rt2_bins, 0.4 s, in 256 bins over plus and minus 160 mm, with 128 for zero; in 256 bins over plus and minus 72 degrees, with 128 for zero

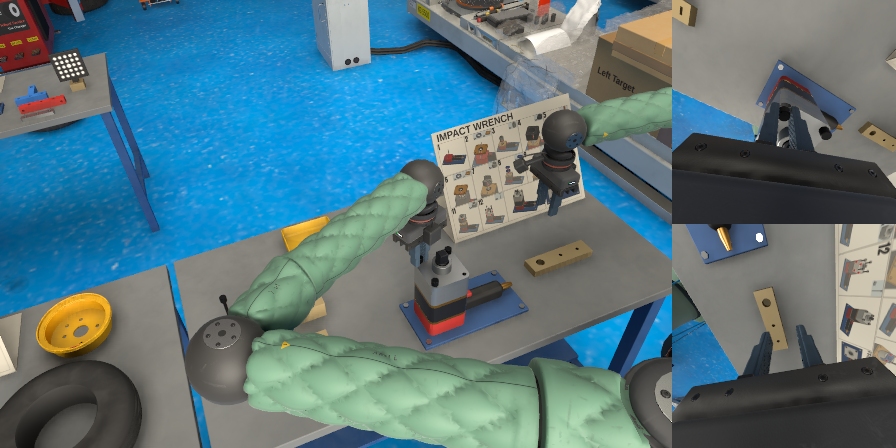R 612 -196 172, 0 0 -100, 98 -19 0, 34. L 641 163 189, 0 0 -100, 12 -99 0, 15. Camera 3 675 1035, 66 -33 -67, -52 -85 -9

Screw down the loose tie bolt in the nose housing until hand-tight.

0 128 128 128 128 128 128 177 128 128 128 128 128 45 241
